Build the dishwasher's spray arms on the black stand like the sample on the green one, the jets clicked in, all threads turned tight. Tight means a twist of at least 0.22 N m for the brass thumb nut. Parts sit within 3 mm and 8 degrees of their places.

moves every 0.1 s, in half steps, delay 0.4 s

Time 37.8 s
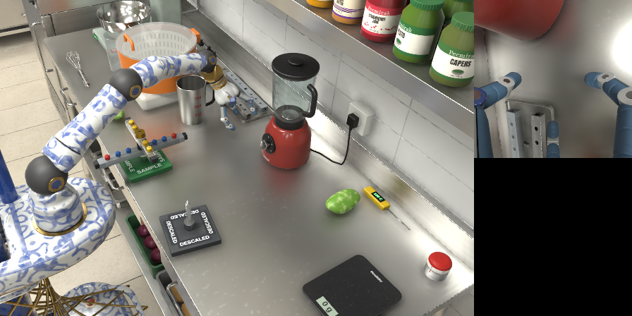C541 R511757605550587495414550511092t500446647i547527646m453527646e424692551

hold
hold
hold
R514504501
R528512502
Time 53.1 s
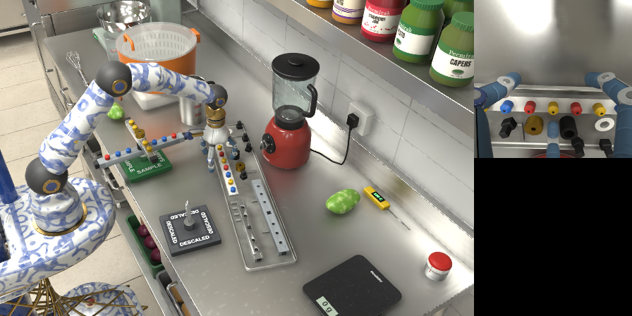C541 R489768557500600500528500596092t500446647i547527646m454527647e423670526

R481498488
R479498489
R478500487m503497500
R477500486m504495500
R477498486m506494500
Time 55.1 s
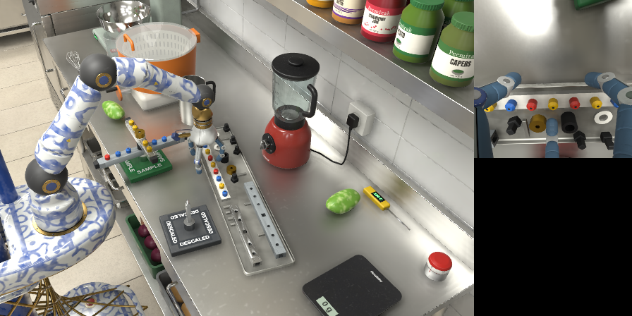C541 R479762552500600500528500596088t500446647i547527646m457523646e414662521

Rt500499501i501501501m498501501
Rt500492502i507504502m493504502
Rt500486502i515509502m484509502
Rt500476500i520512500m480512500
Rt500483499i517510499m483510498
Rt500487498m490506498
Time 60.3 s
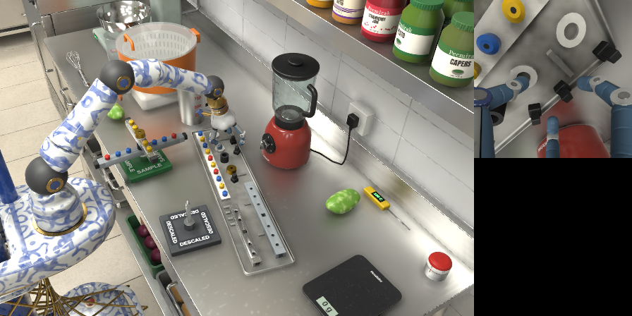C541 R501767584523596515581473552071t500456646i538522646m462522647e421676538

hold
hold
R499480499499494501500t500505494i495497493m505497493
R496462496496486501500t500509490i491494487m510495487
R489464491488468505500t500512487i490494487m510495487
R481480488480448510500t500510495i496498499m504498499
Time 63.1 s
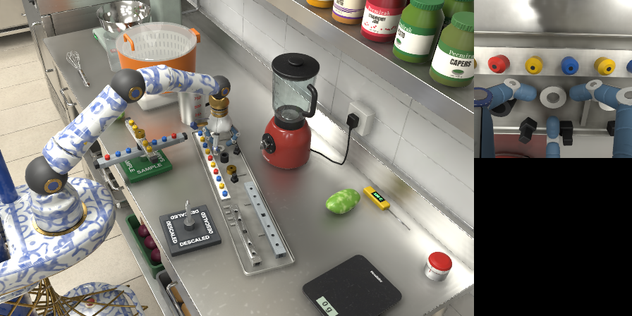C541 R491772579500600500522500598046t500469633i527516633m473516633e428682537

R500506500
hold
R499504499
R499506499
R500500500
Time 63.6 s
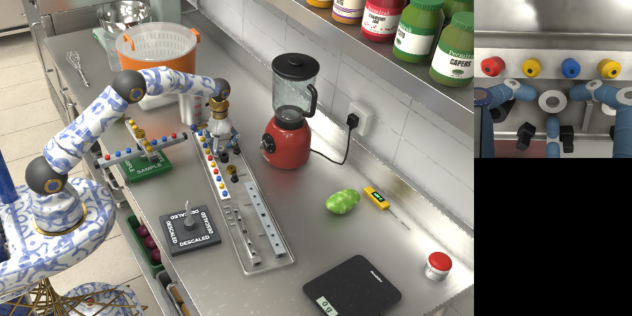C541 R491775579500600500522500598046t500469633i527516633m473516633e429683537

hold
hold
hold
hold
hold
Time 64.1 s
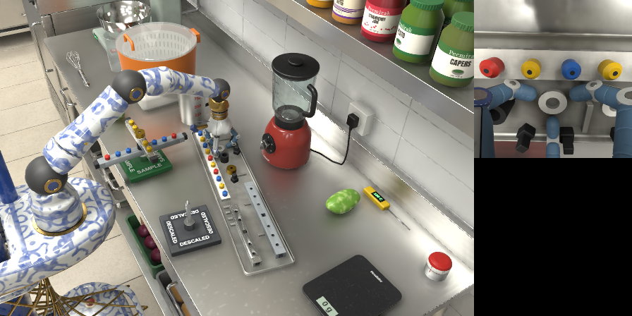C541 R491775580500600500522500598046t500469632i527516632m473515632e429683537

Rt500501500i498499500m502499500
Rt500503500i496498500m504498500
hold
Rt500504500i496498500m504498500
Rt500505500i496497500m504498500
Rt500505500m504498500
Ri496497500m504498500
Rt500503500i496498500m504498500
Rt500499500i499500500m501499500
Rt500501499i497498498m503498498
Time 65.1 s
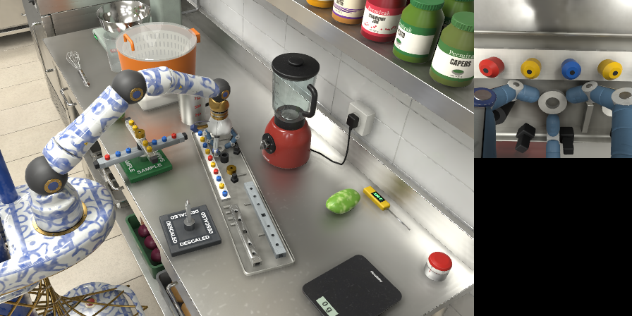C541 R491775580500600500522500598036t500474632i522513632m478513632e429683537

Rt500502498i496498497m504497497
R499492499t500504498i495497497m505497497
R499482499
R500462500i496497499
R500446497m504497498
R496440471
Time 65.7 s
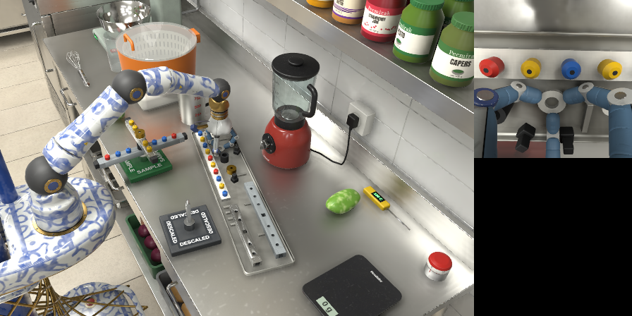C541 R491775580500600500522500598029t500476632i519511632m481511632e429683537

R489440440500500503500
R483446406
R478452385
R474458375
R475458373
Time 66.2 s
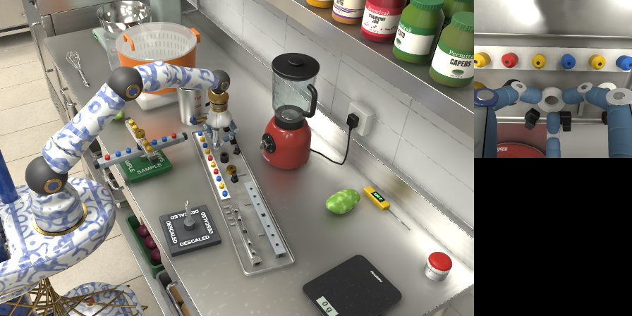C541 R491765577501600500522500598028t500476632i519510633m481511632e426678535

R475458373
R475458373
R475458373m503496498
R475458373
R475458370
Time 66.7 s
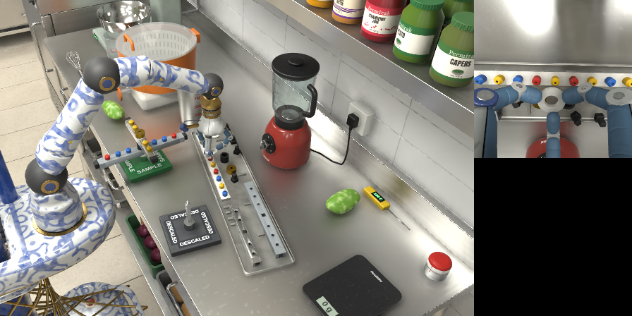C541 R485753549500600501522499598028t500476632i519510633m481511632e416662518

R475460373
R477466378
R479474390
R481488404
R483504418
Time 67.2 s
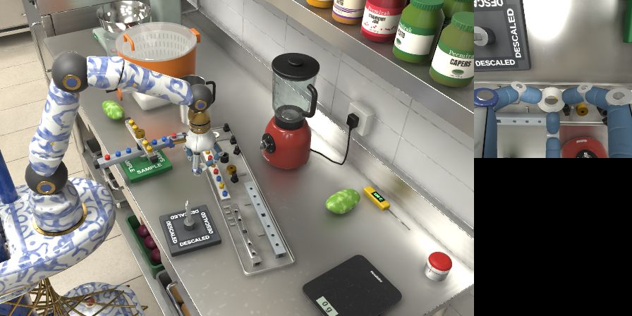C541 R477742517500600501522499598028t500476633i518510633m481511632e402653504

R488510438
R492510459
R497504479
R499502493
Ri497497497
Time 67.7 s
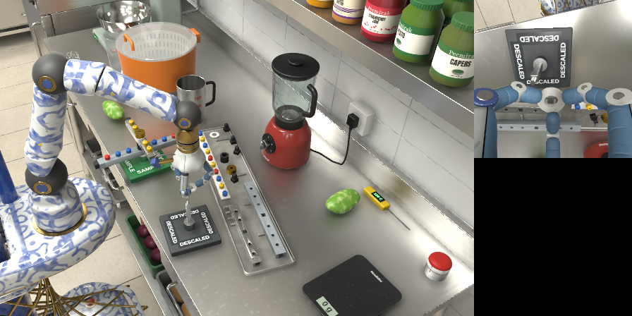C541 R471737490500600501522499598028t500476633i518510633m481511632e395650498

R500500500
hold
R500502500499500501500
R500508503497500505500
R500510503
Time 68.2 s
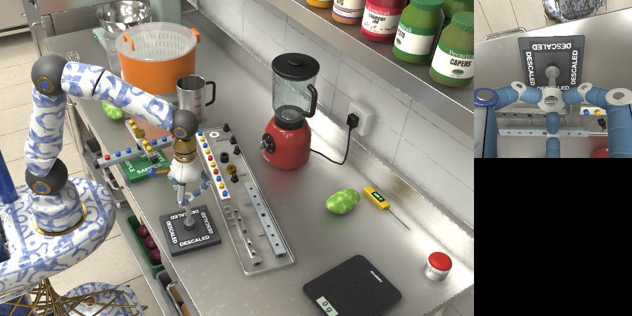C541 R470739484499600500522500598028t500476633i518510633m481511632e395650497

R501510501
R500510500
R500510500
R500512500
R500510500
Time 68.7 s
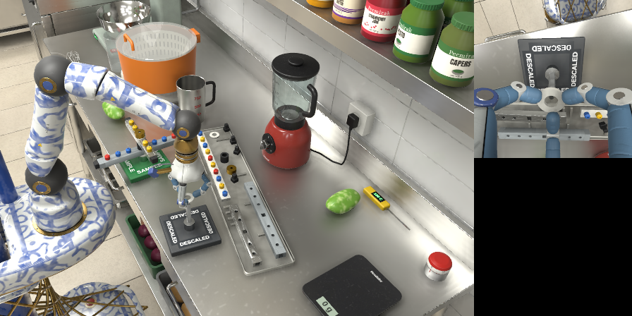C541 R470740484497600499522502598028t500476633i519510632m481511632e396650497

R500510500i498497498m502496498
R500510500
R500512500
R500510500
R500510500
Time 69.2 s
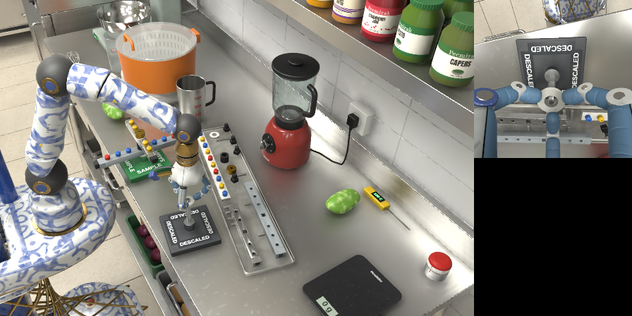C541 R470743484497600499522502598028t500476633i519510632m481511632e398651497

R500510500
hold
R500502500
hold
hold
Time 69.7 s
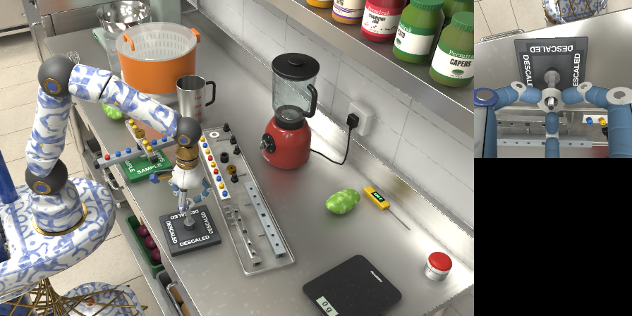C541 R470745484497600499522502598029t500476633i519509631m480510632e399651497

R500520500
R500540500
R500550500
R500548500
R500548500i497499500m504496498
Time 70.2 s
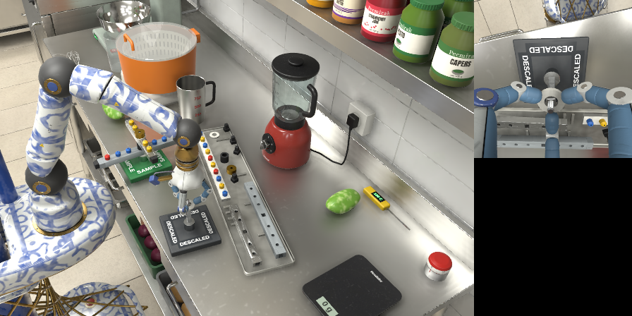C541 R470747484497600499522502598029t500476633i519509631m480510632e399651497

R500546500
R500532500
R500518500
R500506500
R500502500
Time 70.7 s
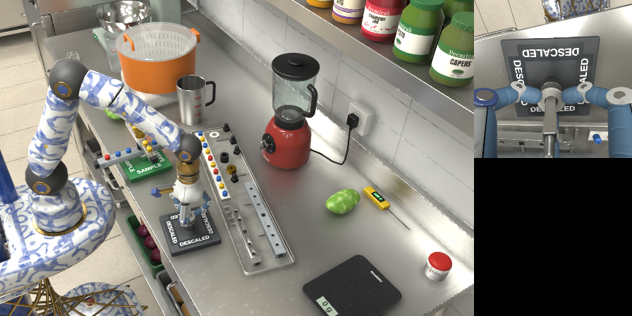C541 R470759484497600499522502598029t500476633i519509632m480510632e404653497

hold
hold
Rt500502500i499500500m502498500
Rt500492507i511506510m491505510
Rt500470516i531519517m470518517
Rt500453515i544527514m456527514
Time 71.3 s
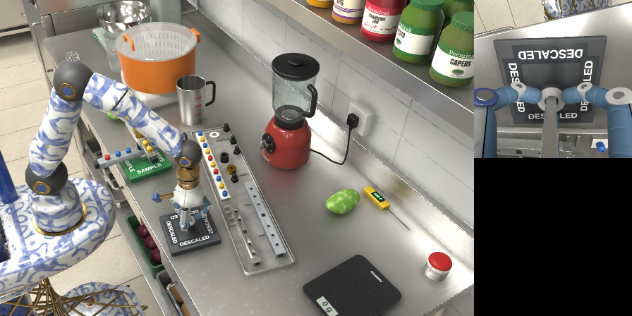C541 R470763484497600499522502598029t500476633i519509633m480510632e406654497

Rt500455507i541525505m458526505
hold
Rt500484497i513507497
Ri505503498m496503498
hold
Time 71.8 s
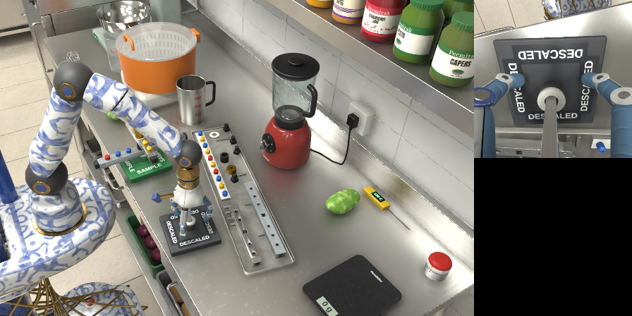C541 R470763484497600499522502598103t500441649i552530650m448529650e407654497

Rt500498499
R500486500t500511500i495498500m504498500
R500462500t500513500i490495500m509495500
R500434500t500512500i490494500m510494500
R500410500t500508500i491494500m510494500
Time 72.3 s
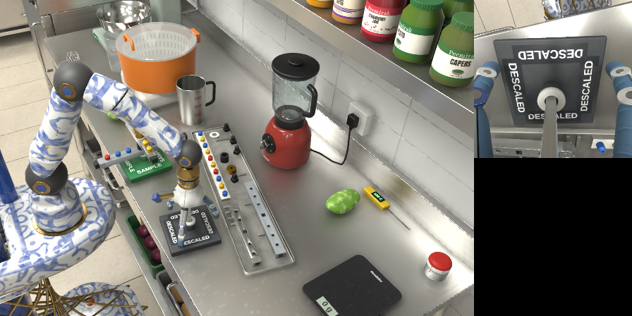C541 R470763484497600499522502598142t500418647i571541647m430541647e407654497

R503396500500504500500t500506500i491494500m510494500
R507390499500512500500t500505500i490494500m510494500
R514412498500530500500t500505500i490495500m510494500
R524454497500552500500t500506500i490495500m510494500
R533486498500568500500t500507500i490495500m510494500
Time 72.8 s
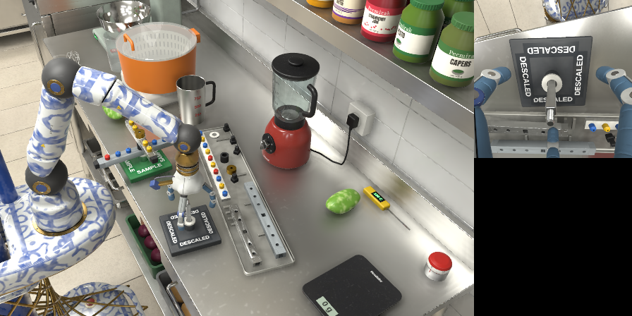C541 R470748484497600499522502598119t500433647i559534647m441534647e400652497

R536496498500572500500t500508500i490494500m510494500
R533496498500572500500t500508500i490494500m510494500
R531496496499572501500t500508500i490494500m510494500
R534496496497572500500t500508500i490494500m510494500
R536496498499574499500t500509500i495497500m505497500
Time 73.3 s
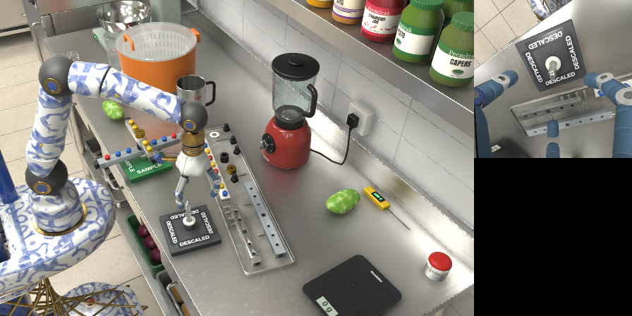C541 R475733484497600500559502581090t500442647i544526647m456525647e399651497

R533496498500574500500t500512500i495497500m505498500
R533498498500572500500t500512500m502499500
R533502498499572499500t500502499i495497499m505497499
R533506498499572499500t500504499i491495498m508495498
R533514498500572500500t500501500i499499500m501499500
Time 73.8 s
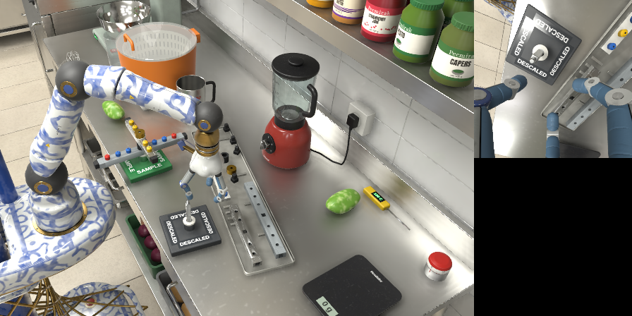C541 R484732483497600501596503528063t500455647i532519647m468518647e407654498

R533526498499572501500t500506499i497498499m503498499
R533534498499572501500t500503501i504502501m496503501
R533536498499572501500t500502500
R534536496500572500500
R534536496500572500500
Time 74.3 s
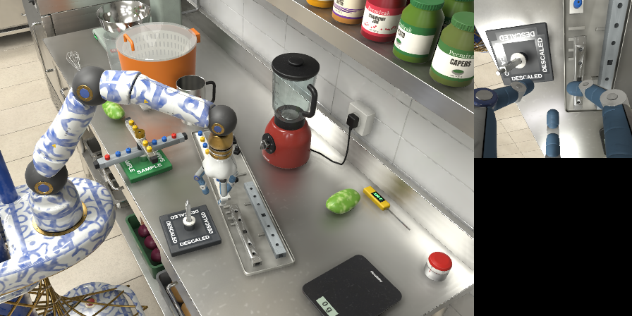C541 R493734482497600503593504464048t500464646i526515646m474515646e416659500

R531536496499572501500m499500500
R533536498499572501500
R530538497499570501500
R529540496499564501500
R526538499499556501500
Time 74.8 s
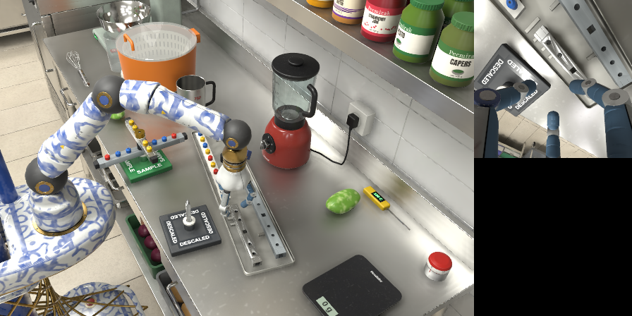C541 R501743481497600504552505415051t500466646i529517647m471517647e426667502

R523534498500548500500
R516528499500538500500
R511520498500528500500
R507512499500516500500
hold
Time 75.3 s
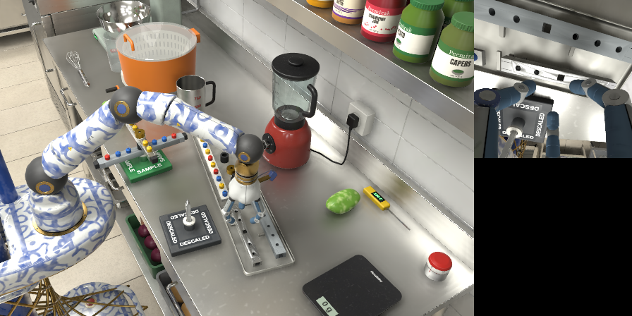C541 R509753480497600505497505400051t500466646i529517647m471517647e435676504

R500500500499502499500
hold
hold
R504522496501502499500e507510505
R509544492502502496500
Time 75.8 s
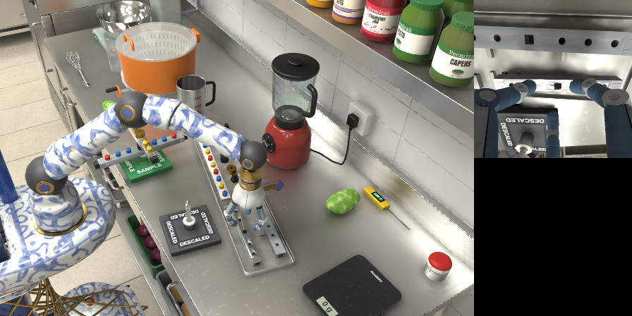C541 R511757480497600505479505402051t500466646i529517647m471517647e438679504

R507550493
R502538496
R499528499
R500520500
R500510500
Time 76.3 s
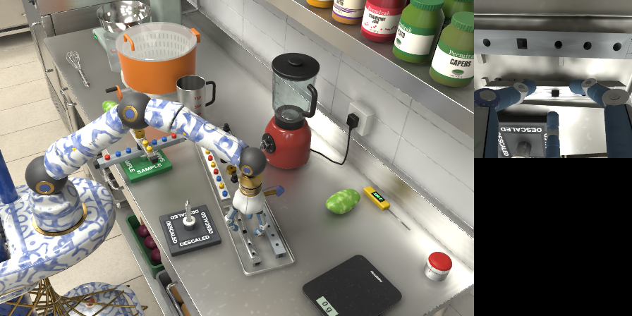C541 R512763479499600506478505403051t500466646i529517647m471517647e439681505

hold
hold
Rt500502500i497498500m503499500
Rt500504500i495497500m504498500
Rt500504500m504498500
